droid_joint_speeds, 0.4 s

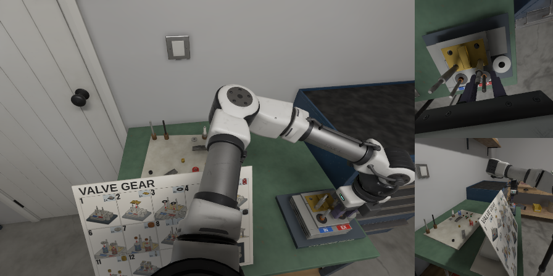R joints 12 101 102 106 -97 -76 -117, 457 -437 92, 0 0 -100, 1 -100 0, 29. Torso joints 682. Base. Camera 251 -11 657, 71 -10 -70, -13 -99 0

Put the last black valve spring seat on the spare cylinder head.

[0.01, -0.04, 0.03, -0.01, 0.04, 0.02, -0.01, 0.77, 0.000, 0.000, 0.000, 0.000]
